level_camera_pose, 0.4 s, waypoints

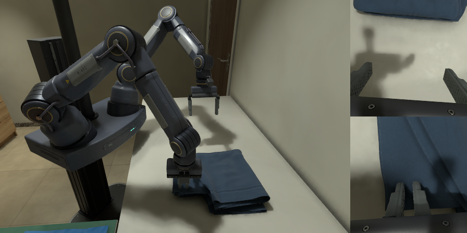R 24 541 509, 0 98 21, 100 1 -2, 12. L 127 406 811, 2 97 -24, -100 0 -7, 110. Base. Camera 1364, -1 46 89, 100 1 0
R506635377500598521600501498012 L532602453502597476400500493110 B500500500

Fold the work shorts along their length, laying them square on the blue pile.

R506636377500598521600501498012
